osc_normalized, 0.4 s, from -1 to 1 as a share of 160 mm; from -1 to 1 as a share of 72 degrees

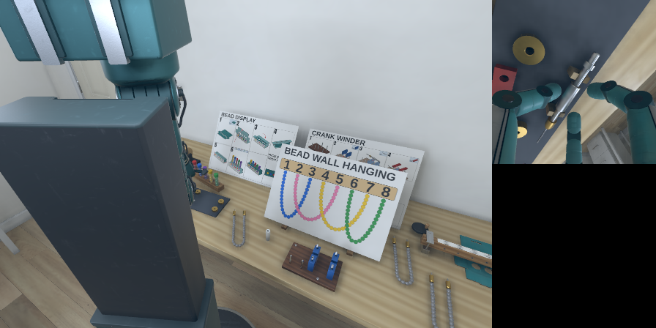R 406 133 32, -32 12 -94, -88 33 34, 38, tips 0 -27 152, 23 14 152, -24 14 152. Base. Camera -383 -235 738, 83 9 -56, 9 -100 -3

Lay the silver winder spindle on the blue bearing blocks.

[0.000, 0.002, 0.001, 0.000, 0.000, 0.000, 0.60, 0.000, 0.032, -0.003, -0.026, -0.014, 0.000, 0.027, -0.015, 0.000, 0.000, 0.000, 0.000]
